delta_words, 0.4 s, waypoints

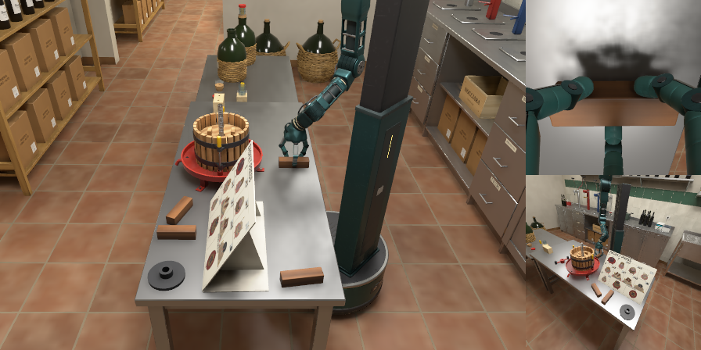R 149 949 1509, 0 100 0, 87 0 -49, 46, tips 0 -30 153, 27 16 153, -29 17 153. Base. Camera 982, 1 57 82, 100 -2 0

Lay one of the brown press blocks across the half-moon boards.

R up 8 close 17t500506497i491495496m512493495 B500500500
